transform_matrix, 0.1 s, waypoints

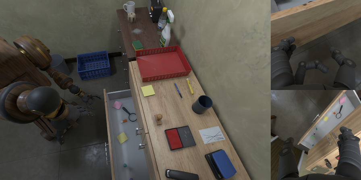R 653 31 708, 0 0 -100, 0 100 0, 126, tips 0 -75 145, 23 74 147, 0 74 147, -23 74 147. L 357 286 120, 70 16 -70, 23 -97 0, 97, tips 0 50 145, 23 -66 146, 0 -65 147, -23 22 97. Camera 940 25 1271, -27 44 -86, 83 55 2
right matrix: -1.000 -0.001 -0.001 0.653 -0.001 1.000 0.000 0.031 0.001 0.000 -1.000 0.708; gripper: 0.126; thumb: 0.000 -0.075 0.145; index: 0.023 0.074 0.147; middle: 0.000 0.074 0.147; ring: -0.023 0.074 0.147
left matrix: 0.678 0.231 0.698 0.357 0.162 -0.973 0.165 0.286 0.717 0.001 -0.697 0.120; gripper: 0.097; thumb: 0.000 0.050 0.145; index: 0.023 -0.066 0.146; middle: 0.000 -0.065 0.147; ring: -0.023 0.022 0.097

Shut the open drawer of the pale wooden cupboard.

right matrix: -1.000 -0.001 -0.001 0.653 -0.001 1.000 0.000 0.032 0.001 0.000 -1.000 0.708
left matrix: 0.678 0.231 0.698 0.375 0.162 -0.973 0.165 0.304 0.717 0.001 -0.697 0.120; gripper: 0.098; index: 0.023 -0.065 0.146; middle: 0.000 -0.066 0.146; ring: -0.023 0.022 0.098
